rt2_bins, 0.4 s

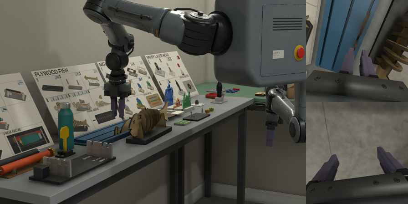R 324 -430 812, 9 -1 -100, 60 -80 6, 94. L 562 181 961, 8 -6 -99, -80 -60 -3, 18. Base. Camera -1063 1220 1321, 79 -59 -16, -60 -80 -1

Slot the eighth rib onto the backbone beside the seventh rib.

0 128 128 128 128 128 128 0 127 143 105 129 136 96 205 128 128 128
